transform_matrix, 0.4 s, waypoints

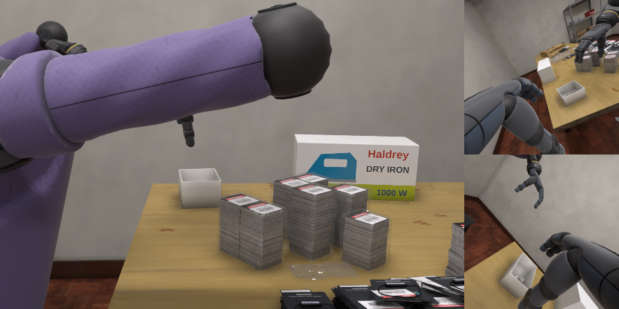R 546 -112 182, 26 17 -95, 59 76 29, 83, tips 17 -11 104, 26 92 106, 7 92 106. L 568 183 214, -5 -34 -94, -79 59 -16, 83, tips 17 11 104, 26 -92 107, 7 -92 107. Camera -75 -767 326, 74 64 -21, 66 -75 1
right matrix: -0.769 0.585 0.258 0.546 0.632 0.756 0.167 -0.112 -0.097 0.292 -0.952 0.182; gripper: 0.083; thumb: 0.017 -0.011 0.104; index: 0.026 0.092 0.106; middle: 0.007 0.092 0.106
left matrix: -0.606 -0.794 -0.054 0.568 -0.737 0.586 -0.337 0.183 0.299 -0.164 -0.940 0.214; gripper: 0.083; thumb: 0.017 0.011 0.104; index: 0.026 -0.092 0.107; middle: 0.007 -0.092 0.107

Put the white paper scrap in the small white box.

right matrix: -0.767 0.580 0.275 0.531 0.633 0.755 0.172 -0.120 -0.108 0.306 -0.946 0.193; index: 0.026 0.092 0.107; middle: 0.007 0.091 0.106
left matrix: -0.606 -0.794 -0.054 0.568 -0.738 0.586 -0.335 0.183 0.298 -0.163 -0.941 0.213; middle: 0.007 -0.092 0.106
